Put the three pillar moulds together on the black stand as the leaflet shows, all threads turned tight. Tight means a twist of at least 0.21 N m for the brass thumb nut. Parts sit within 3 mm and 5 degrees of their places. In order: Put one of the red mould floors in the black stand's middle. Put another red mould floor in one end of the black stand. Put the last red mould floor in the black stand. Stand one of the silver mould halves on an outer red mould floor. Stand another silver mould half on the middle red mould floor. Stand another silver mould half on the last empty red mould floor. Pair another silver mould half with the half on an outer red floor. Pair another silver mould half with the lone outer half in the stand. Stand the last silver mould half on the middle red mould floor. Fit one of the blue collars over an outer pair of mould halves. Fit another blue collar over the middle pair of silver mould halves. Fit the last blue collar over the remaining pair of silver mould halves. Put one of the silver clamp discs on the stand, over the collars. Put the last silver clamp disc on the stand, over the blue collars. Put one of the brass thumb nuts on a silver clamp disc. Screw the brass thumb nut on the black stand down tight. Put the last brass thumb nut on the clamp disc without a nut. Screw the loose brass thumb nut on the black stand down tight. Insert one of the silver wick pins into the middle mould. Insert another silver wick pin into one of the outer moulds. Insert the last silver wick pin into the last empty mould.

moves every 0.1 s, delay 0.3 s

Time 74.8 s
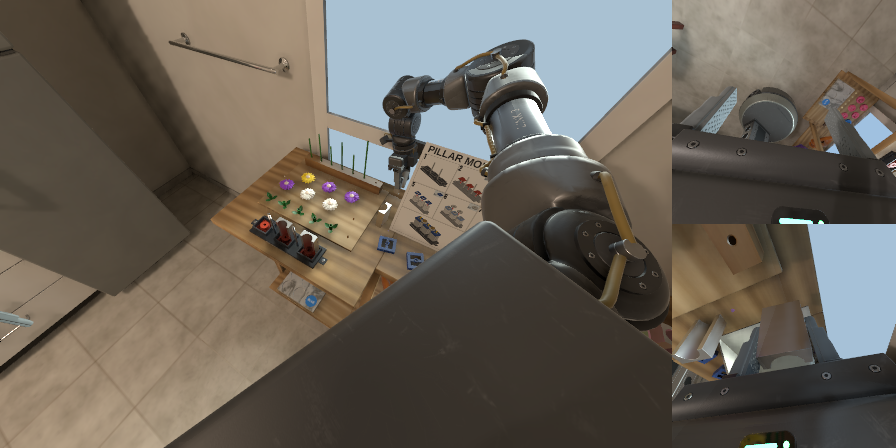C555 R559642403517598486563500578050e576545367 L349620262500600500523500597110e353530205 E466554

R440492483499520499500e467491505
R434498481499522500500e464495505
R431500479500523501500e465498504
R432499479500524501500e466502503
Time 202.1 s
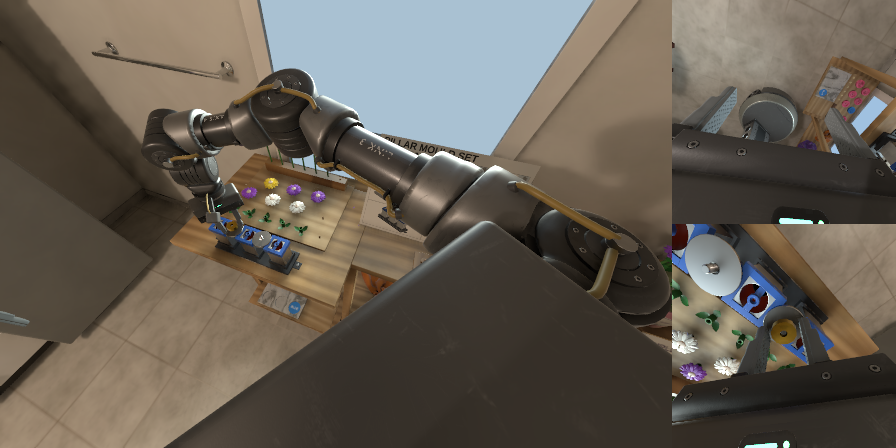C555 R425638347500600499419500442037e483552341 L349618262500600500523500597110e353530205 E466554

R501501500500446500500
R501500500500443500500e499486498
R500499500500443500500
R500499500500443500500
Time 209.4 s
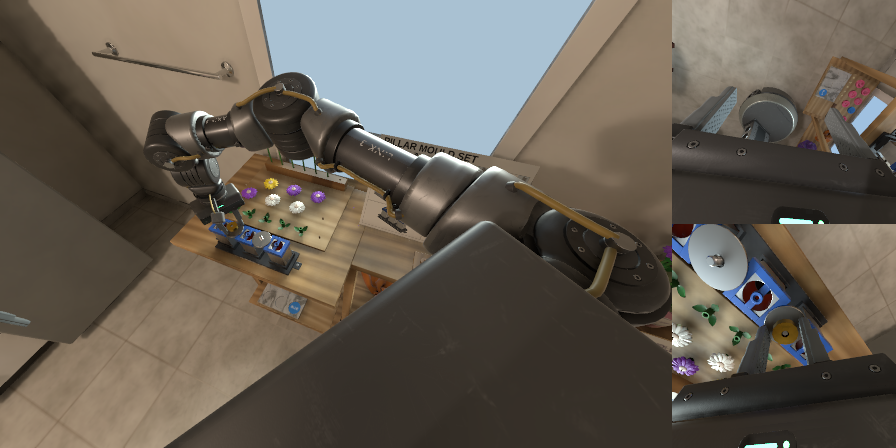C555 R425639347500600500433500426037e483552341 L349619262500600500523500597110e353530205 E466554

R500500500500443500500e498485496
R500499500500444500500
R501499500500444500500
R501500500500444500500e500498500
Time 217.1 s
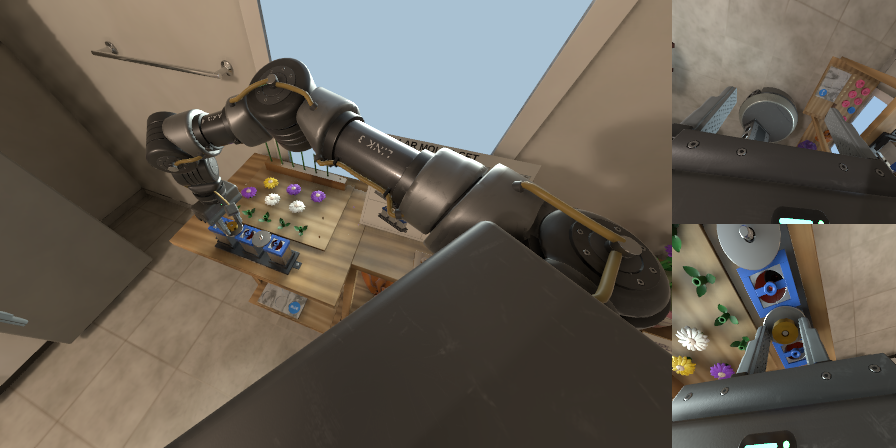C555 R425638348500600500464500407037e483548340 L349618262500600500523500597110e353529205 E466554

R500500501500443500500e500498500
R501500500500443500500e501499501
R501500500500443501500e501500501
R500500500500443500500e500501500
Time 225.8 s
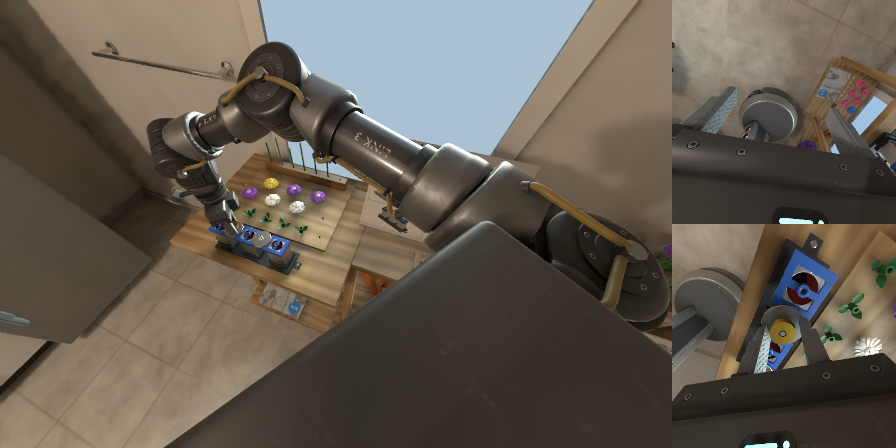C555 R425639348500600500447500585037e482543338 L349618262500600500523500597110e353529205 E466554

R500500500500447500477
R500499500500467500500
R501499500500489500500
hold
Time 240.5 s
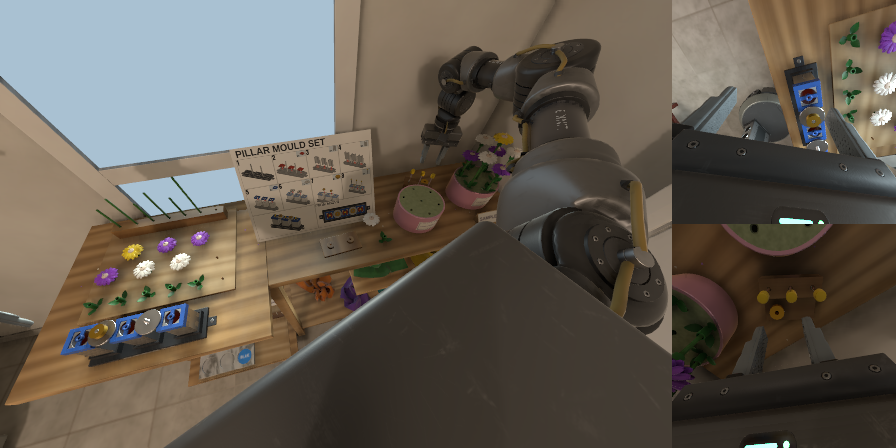C555 R587641420499600499402500522044e591551362 L349620262500600500523500597110e352531205 E466554

R499519500
R498508500
R499503500
hold
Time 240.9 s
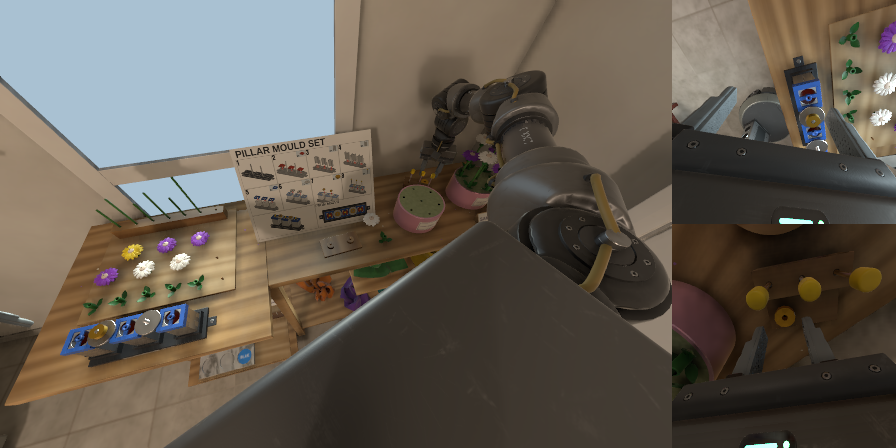C555 R589655421500600500404500527044e586561364 L350620262500600500523500597110e353531205 E466554

hold
R500503500
R500508500
R499514500
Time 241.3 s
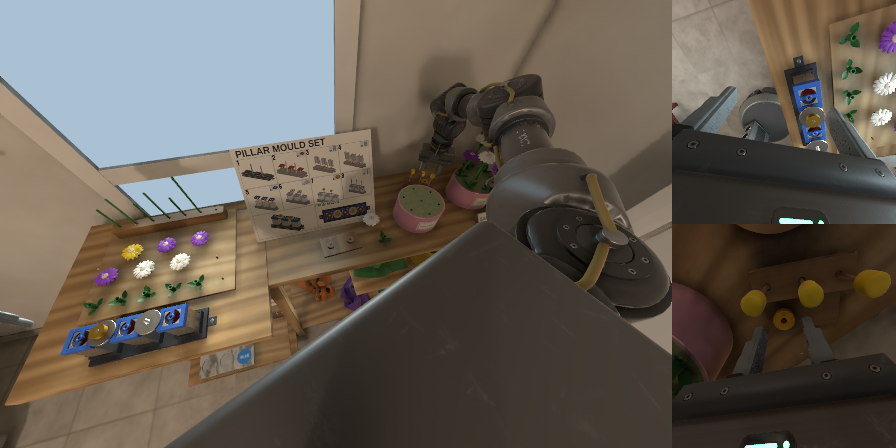C555 R589656421500600500404500527044e586562364 L350620262500600500523500597110e353531205 E466554

R500518500
R500515500
R500509500
R500504500
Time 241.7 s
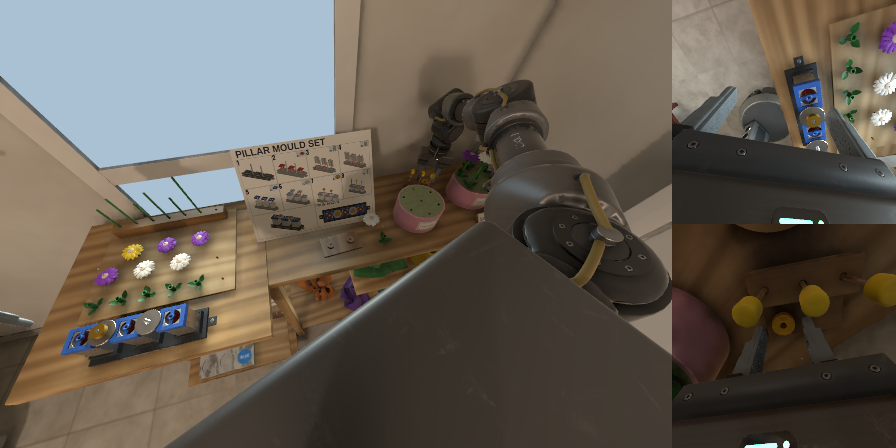C555 R589660421500600500404500527044e585564364 L350620262500600500523500597110e353531205 E466554

R500502500
hold
hold
R501500500500500500470
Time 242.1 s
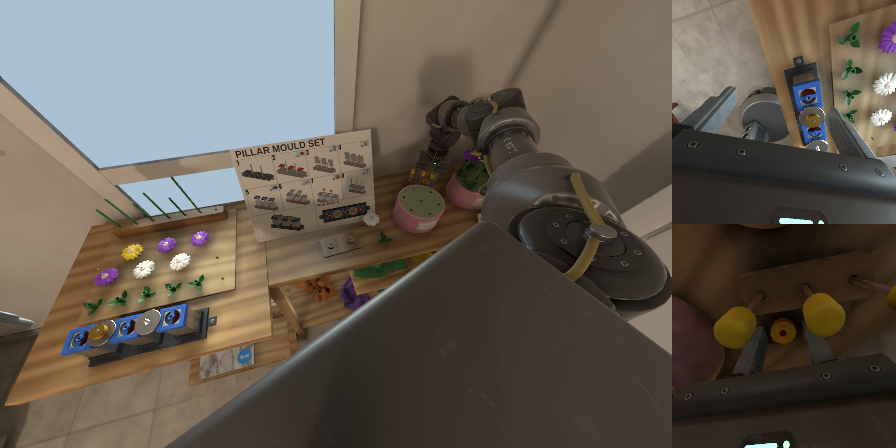C555 R589664422500600500404500526044e583568364 L350620262500600500523500597110e353531205 E466554

hold
R500500499
hold
hold
hold
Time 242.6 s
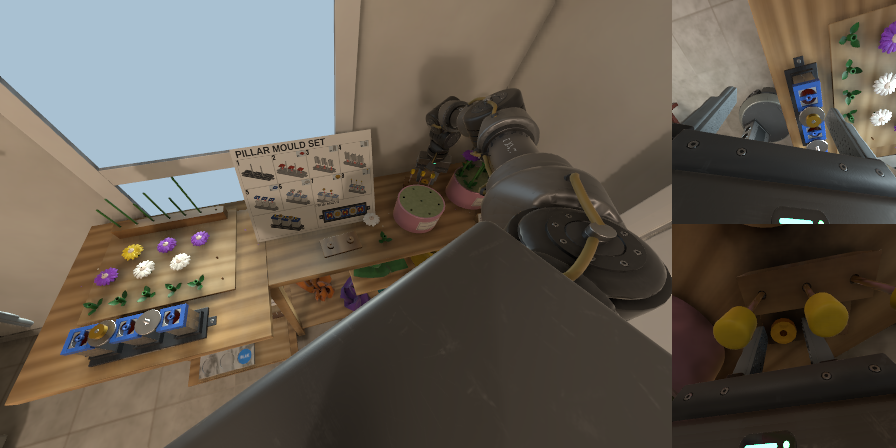C555 R589664421500600500404500526029e583568364 L350620262500600500523500597110e353531205 E466554

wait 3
R500490500
R500479500
R500463500
R499450499500499501500
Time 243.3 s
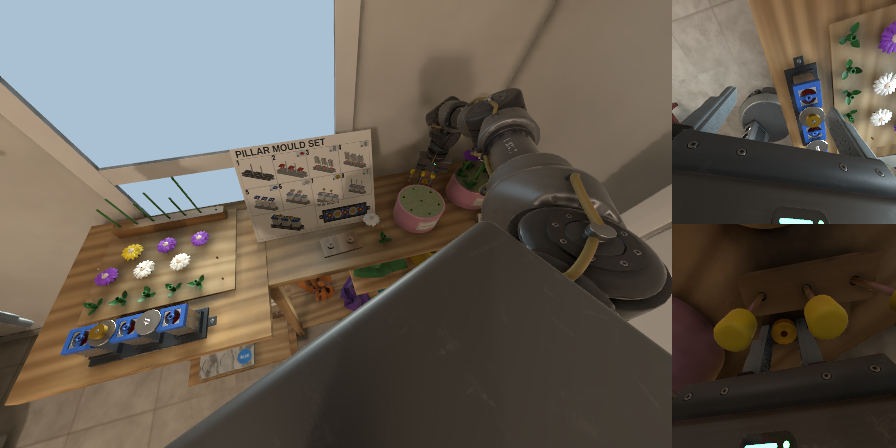C555 R589663421500600500404500526029e584567364 L350620262500600500523500597110e353531205 E466554

R493444495500495501500
R484444490500488500500
R470446482499474499500
R456450474499462500500
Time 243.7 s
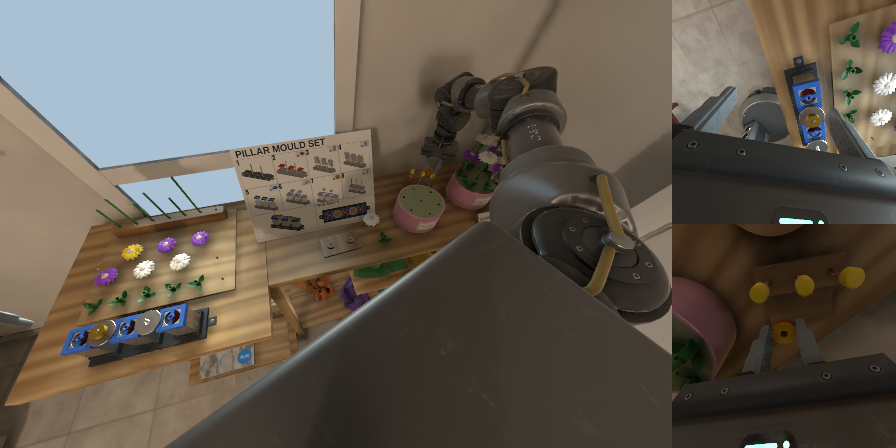C555 R588643421499600501403499523029e591554362 L350620262500600500523500597110e353531205 E466554

R445463469499454500500e508475492
R440478466500450500500e499479497
R438490464499447500500e490482502
R438498464499447500500e483485506
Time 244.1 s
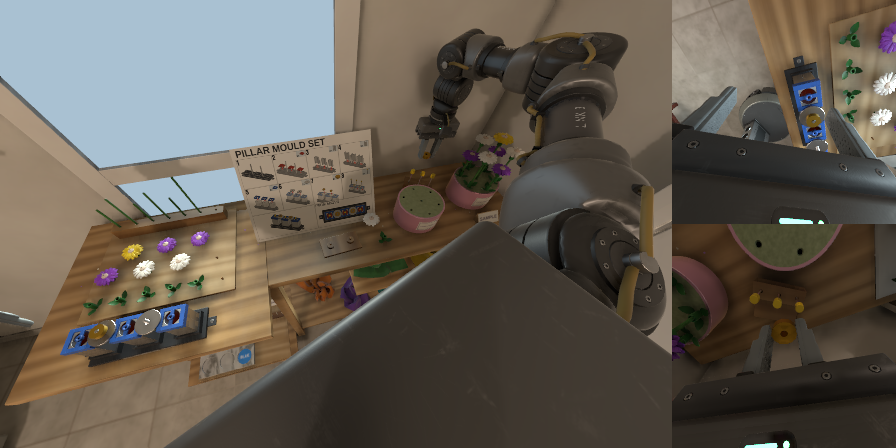C555 R574624413500600501402500482029e597544358 L349620262500600500523500597110e352531205 E466554

R438501464499447500500e476488509
R438501464499448500500e470489511
R437500463499447500500e464489512
R437500463499447500500e458488512
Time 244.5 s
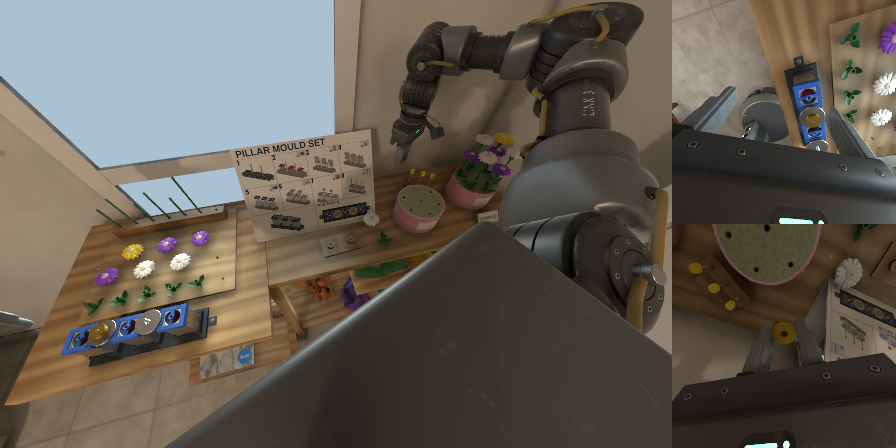C555 R548620397500600501443501418029e594536359 L350620262500600500523500597110e353531205 E466554

R438501463499447501500e452490511
R437501463499447501500e448489509
R438501464499448500500
R438501464499448500500
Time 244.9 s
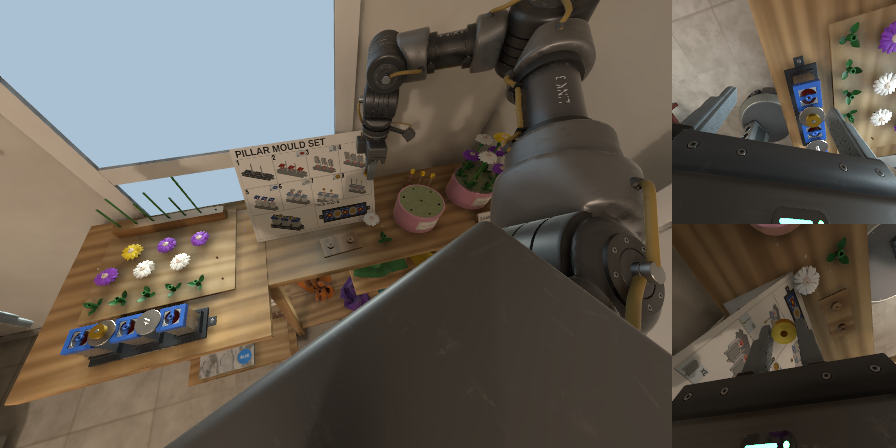C555 R521620382500600501518501402029e578531363 L350620262500600500523500597110e353531205 E466554

R440500464500448501500
R439499464500448501500
R439499464500448500500
R439500464500448500500
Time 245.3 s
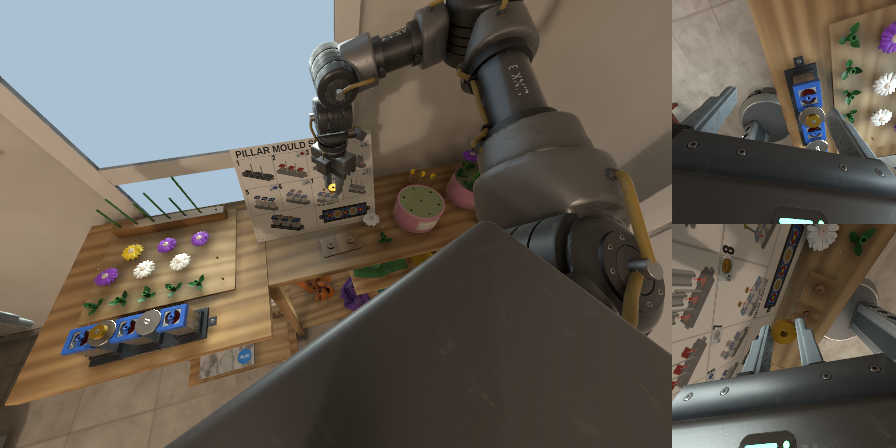C555 R492621364500600500588500452029e548527366 L350620262500600500523500597110e353531205 E466554

R439500465500448500500
R439500465500448501500e438494473
R441499465500449501500e441493468
R442499465500449500500e443495464
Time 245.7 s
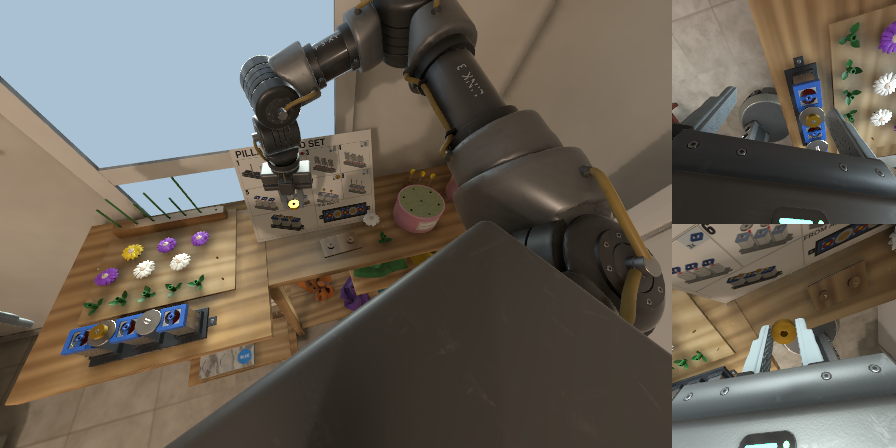C555 R465621349500600500596499529029e519525359 L350620262500600500523500597110e353531205 E466554

R444499467500451500500e448498462
R450501471500457501500e456500463
R465508480500469501500
R479514488500481501500
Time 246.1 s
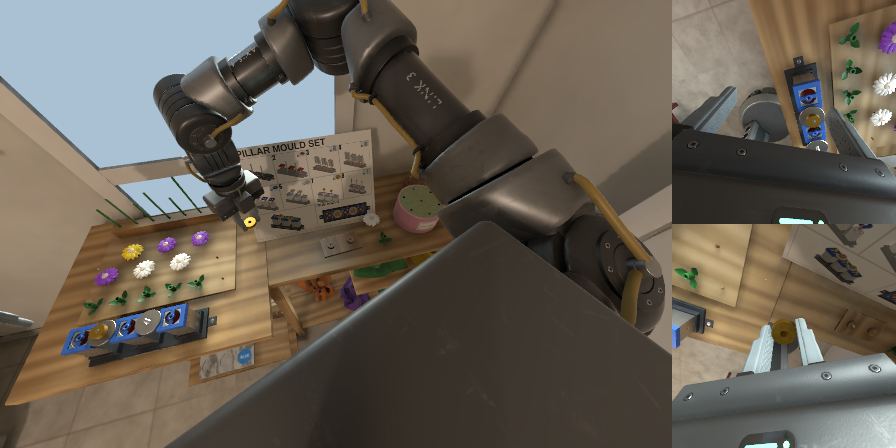C555 R443620335501600500557500582029e500523348 L350620262500600500523500597110e353531205 E466554

R492517496500492501500
R499515500
R501508502500500500500
hold
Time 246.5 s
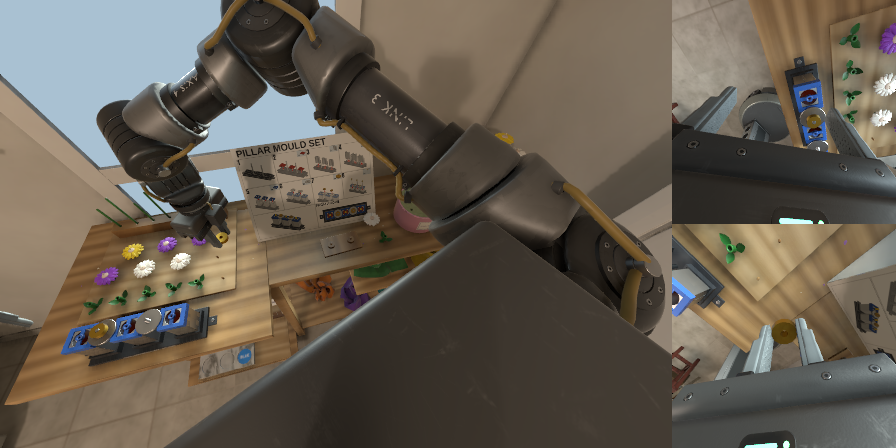C555 R429624327500600500520500598029e485525336 L350620262500600500523500597110e353531205 E466554

hold
hold
R501500500
R501500500
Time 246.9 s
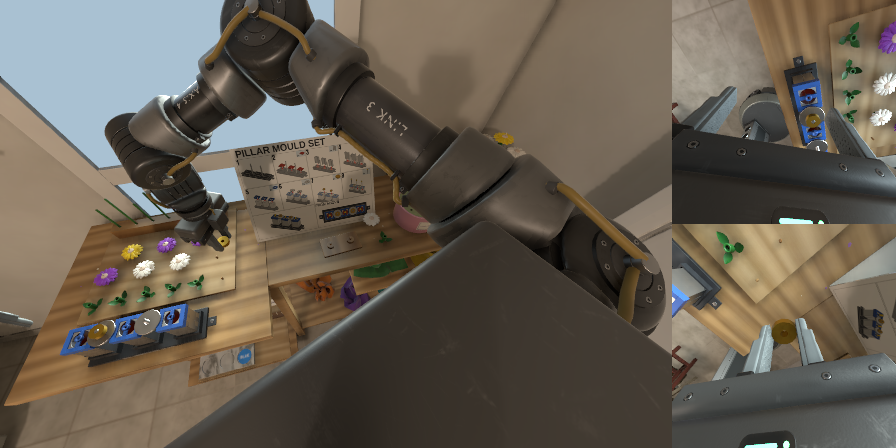C555 R429628327500600500519500598029e484528335 L350620262500600500523500597110e353531205 E466554

R501500500
R501500500
hold
hold
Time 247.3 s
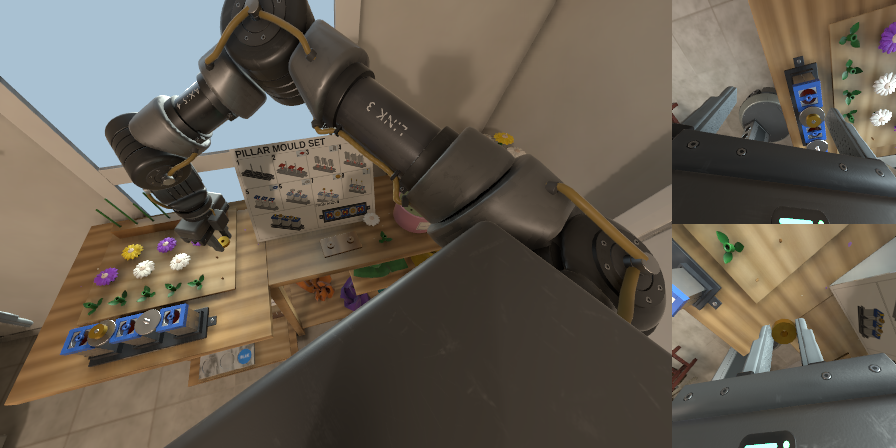C555 R429628327500600500519500598029e484528335 L350620262500600500523500597110e353531205 E466554

B500500503
B500500515
B500500531
R499499498 L499500497 B500500546
B500500557
B500500566
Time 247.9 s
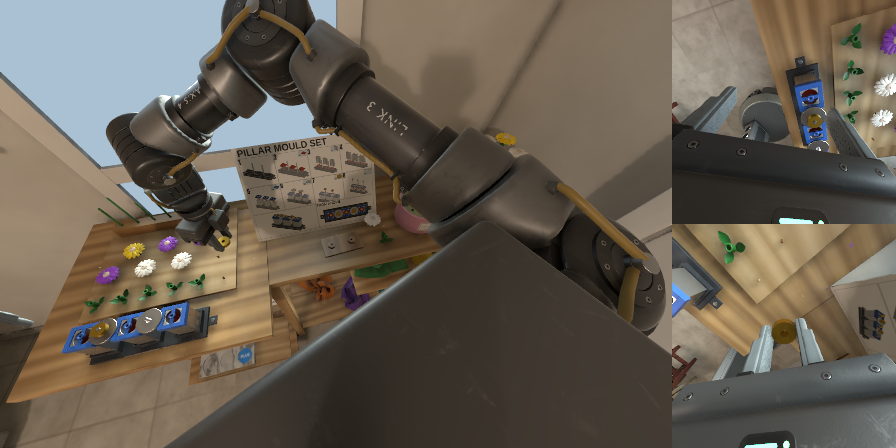C555 R429628327500600500519500598029e482528335 L349620262499600500523500597110e353531202 E466554

R500499499500499500500 L500500498 B500500569
B500500568
R501500500 B500500564
B500500557
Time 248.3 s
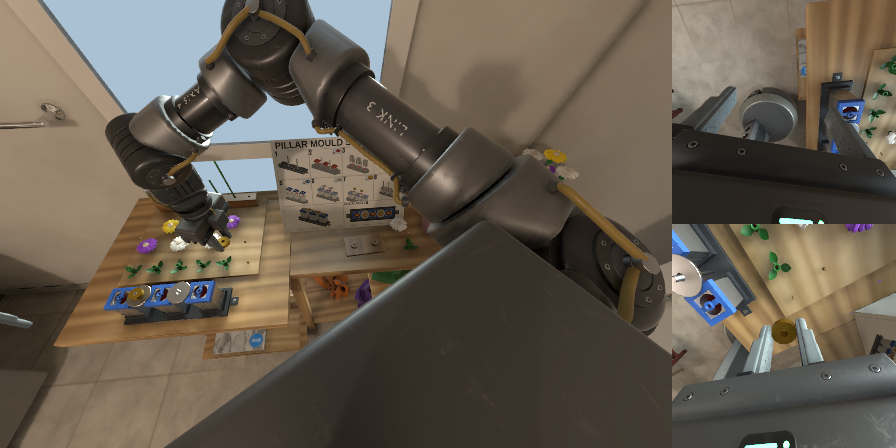C555 R429628327500600500519500598029e484528336 L350620262500600500523500597110e353531204 E466554

B500500546
R501499501 L501499501 B500500531
L501499502 B500500514
R503500503500501501500 L502499504
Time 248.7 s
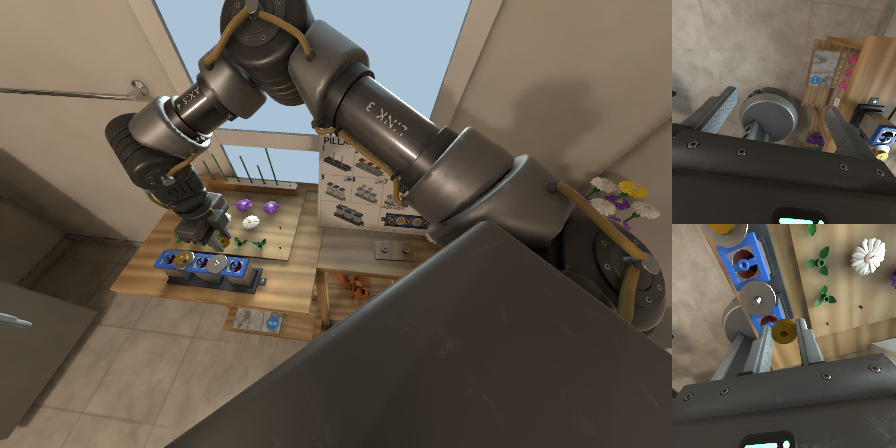C555 R429628327500600500518500598029e482528335 L349620262500600500523500597110e353531202 E466554

hold
hold
hold
hold
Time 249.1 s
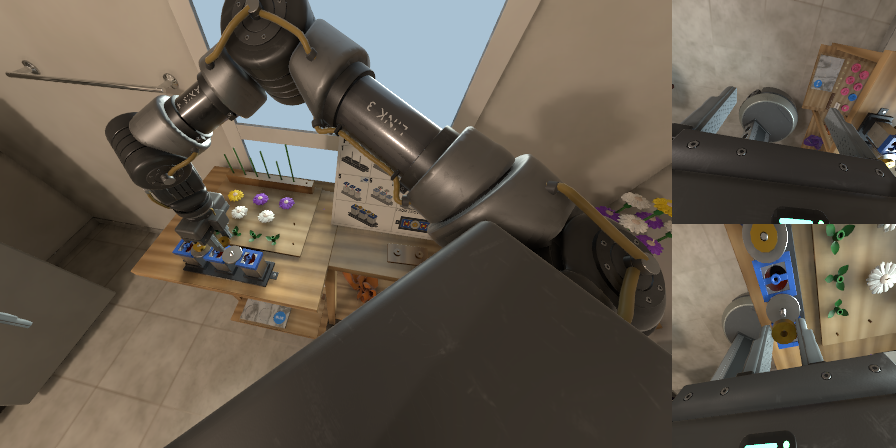C555 R429628328499600500519500598029e484528336 L350620262500600500523500597110e353531205 E466554

R498507497
R498515496
R498519496
R499517497500499500500
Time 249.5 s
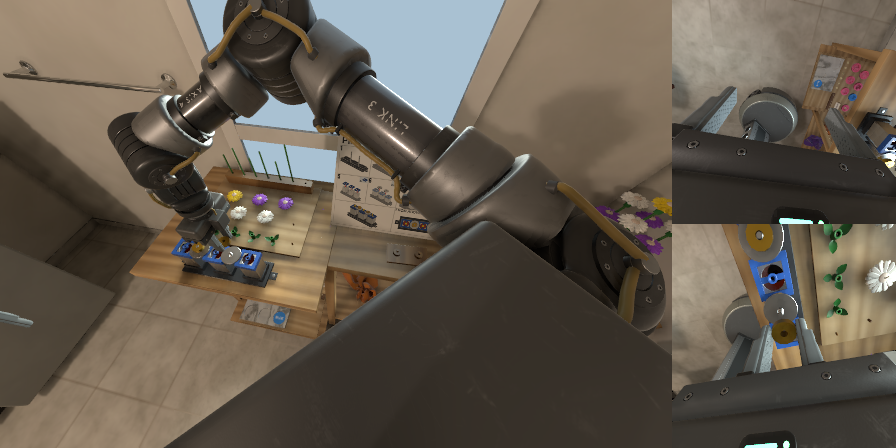C555 R429628328499600500519500598029e484529336 L350620262500600500523500597110e353531205 E466554

R500510498
R500503499500500500500
hold
hold
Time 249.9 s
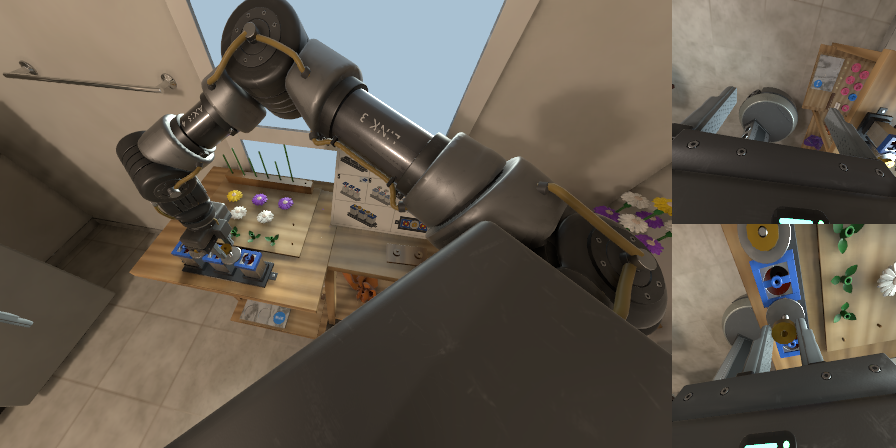C555 R428635326500600500519500598029e482533335 L349620262500600500523500597110e353531204 E466554

R500499501
hold
hold
R500500502499500499500
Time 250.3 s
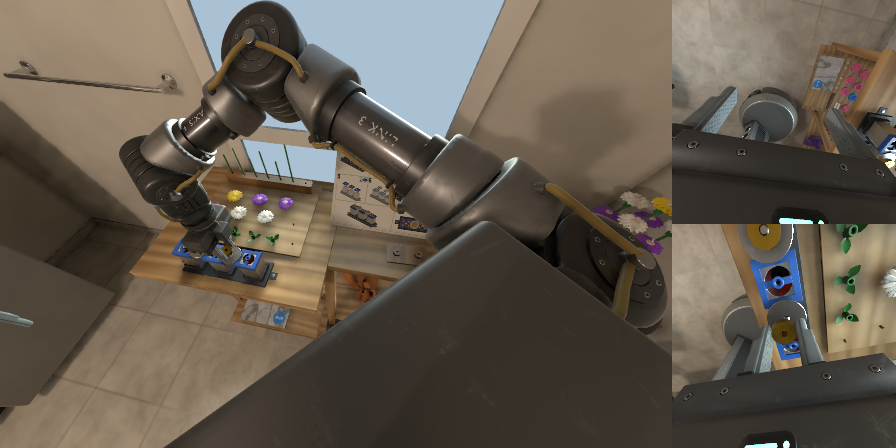C555 R428636326500600500519500598029e481534335 L349620262500600500523500597110e353531205 E466554

R500501502e500506502
R501503501e501509504
R501504501e501509504
R500504500e499506501
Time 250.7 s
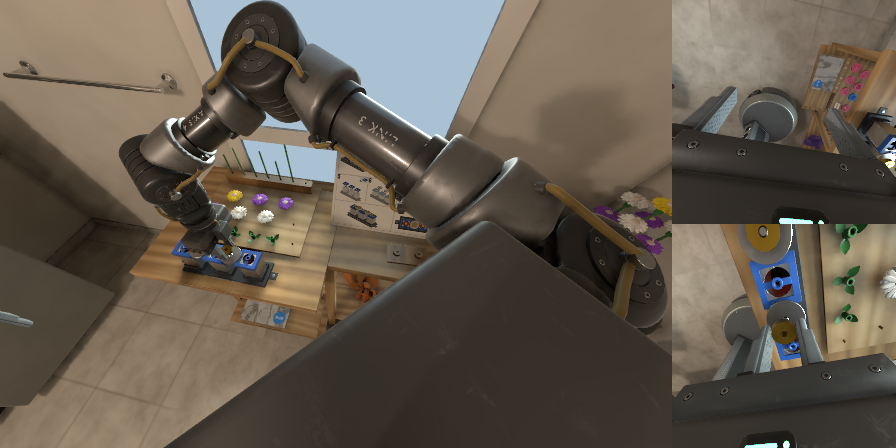C555 R428636326500600500519500598029e481534335 L350620262500600500523500597110e353531205 E466554

R500505499
R500505499
R500505500
R500504500
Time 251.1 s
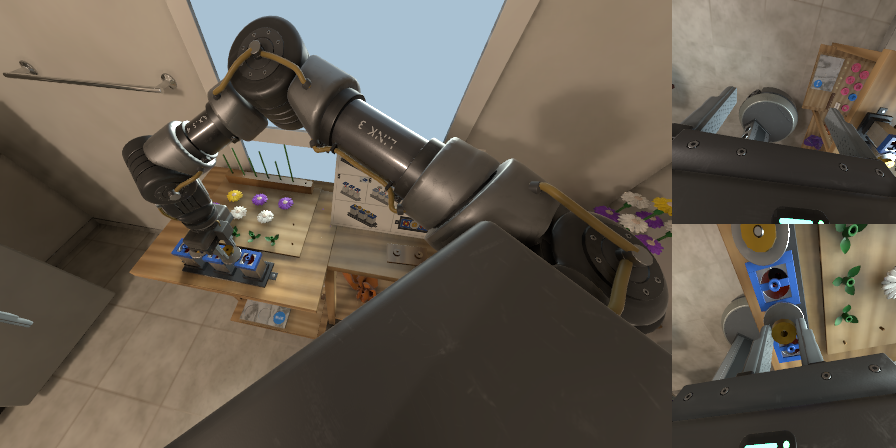C555 R428638326501600499519501598029e481538336 L349620262500600500523500597110e353531205 E466554

R500503499
hold
hold
R500501500500523500500
